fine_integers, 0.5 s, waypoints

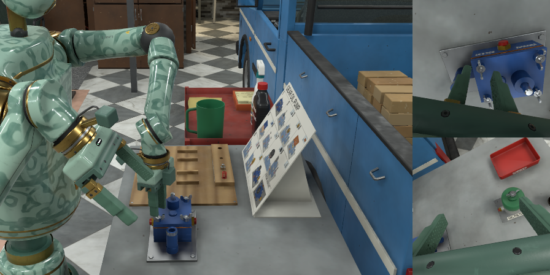R 352 -431 345, 68 -2 -73, -15 -98 -12, 110. L 359 -69 94, 2 -1 -100, 40 92 0, 31. Base. Camera 438 -1152 763, 3 91 -40, 100 -3 1
35221,-43110,34464,-28614,2864,-11284,11000,35944,-6892,9409,6409,30568,-87,3086,0,0,0

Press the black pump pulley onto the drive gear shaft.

35172,-43045,34481,-28614,2864,-11288,11000,35269,3135,15409,-5288,29250,-2118,4311,-1,-35,-2
